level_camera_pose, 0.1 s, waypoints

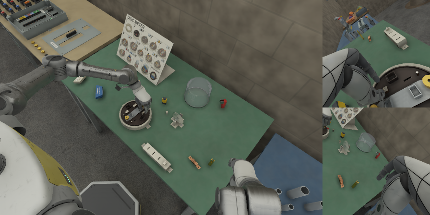R 251 732 170, 0 100 0, 23 0 97, 54, tips 11 2 134, 16 99 135, 7 47 80, -11 43 71. L -97 969 601, 0 100 -9, -74 6 67, 10, tips 15 -32 134, 17 -67 135, 7 -48 68, -11 -46 60. Base. Camera 1044, 0 84 54, 100 -1 0
R563683293500600500523500597054t500500500i500500500m500500500r500500500 L476742400500600491426506567010t500500500i500500500m500500500r500500500 B500500500

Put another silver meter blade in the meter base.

R563683292500600500522500597055r500500499 L478740394501600491426506567008t500499500i499500500m500501504r500501506 B499499500
